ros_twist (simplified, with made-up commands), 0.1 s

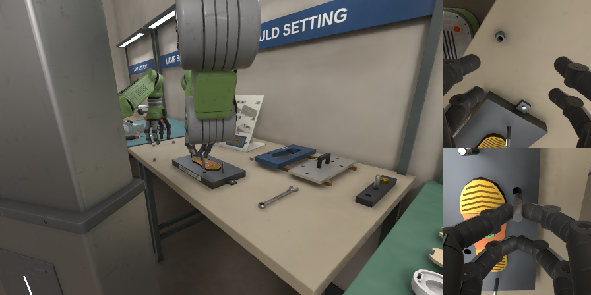R 345 -56 89, 1 0 -100, -81 59 -1, 5, tips 18 -10 146, 18 12 146, -18 4 145, -18 -5 145. L 480 200 100, 0 -1 -100, 100 2 0, 70, tips 18 43 147, 18 -43 147, -18 -43 147, -18 43 147. Base. Camera -314 -347 325, 91 29 -29, 29 -96 -3

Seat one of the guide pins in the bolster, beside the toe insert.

right_twist: {linear: {x: -0.001, y: 0.004, z: -0.034}, angular: {x: 0.00, y: 0.00, z: 0.00}}
right_gripper: {position: 0.000}
right_thumb: {thumb_x: 0.000, thumb_y: 0.000, thumb_z: 0.000}
right_index: {index_x: 0.000, index_y: 0.000, index_z: 0.000}
right_middle: {middle_x: 0.000, middle_y: 0.000, middle_z: 0.000}
right_ring: {ring_x: 0.000, ring_y: 0.000, ring_z: 0.000}
left_twist: {linear: {x: 0.000, y: 0.000, z: 0.000}, angular: {x: 0.00, y: 0.00, z: 0.00}}
left_gripper: {position: 0.070}
left_thumb: {thumb_x: 0.000, thumb_y: 0.000, thumb_z: 0.000}
left_index: {index_x: 0.000, index_y: 0.000, index_z: 0.000}
left_middle: {middle_x: 0.000, middle_y: 0.000, middle_z: 0.000}
left_ring: {ring_x: 0.000, ring_y: 0.000, ring_z: 0.000}
cmd_vel: {linear: {x: 0.000, y: 0.000}, angular: {z: 0.00}}
